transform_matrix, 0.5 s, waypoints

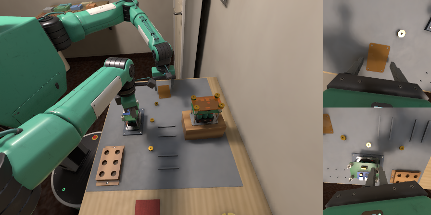R 472 58 120, 0 0 -100, 50 -87 0, 11. L 530 325 36, -2 0 -100, -94 -34 2, 80. Base. Camera 707 -286 592, -21 63 -75, 97 24 -7
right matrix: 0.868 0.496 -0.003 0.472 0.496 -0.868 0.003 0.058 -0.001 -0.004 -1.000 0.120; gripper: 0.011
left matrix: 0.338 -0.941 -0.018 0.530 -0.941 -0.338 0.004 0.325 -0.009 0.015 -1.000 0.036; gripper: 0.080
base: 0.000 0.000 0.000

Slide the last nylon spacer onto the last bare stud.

right matrix: 0.868 0.496 -0.002 0.471 0.496 -0.868 0.003 0.058 -0.001 -0.004 -1.000 0.108; gripper: 0.000
left matrix: 0.333 -0.943 -0.018 0.530 -0.943 -0.333 0.005 0.326 -0.010 0.015 -1.000 0.036
